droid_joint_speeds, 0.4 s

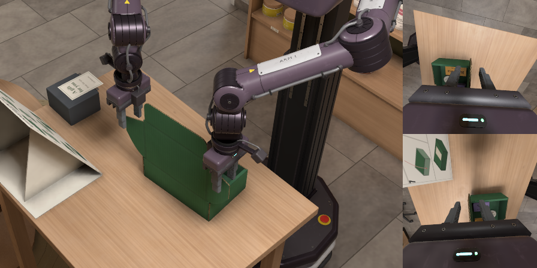R joints 89 27 -113 78 -68 3 53, 541 -164 199, 0 -2 -100, -100 2 0, 44. L joints 91 25 -115 76 -67 5 52, 546 153 199, 0 2 -100, 100 -2 0, 44. Torso joints 921. Base. Camera 1365 726 1385, -55 -43 -72, -64 76 3

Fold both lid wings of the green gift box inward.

[0.00, -0.01, 0.00, -0.01, 0.00, 0.00, 0.00, 0.96, 0.00, 0.00, 0.00, 0.01, 0.00, 0.00, 0.00, 0.96, 0.000, 0.000, 0.000, 0.000]
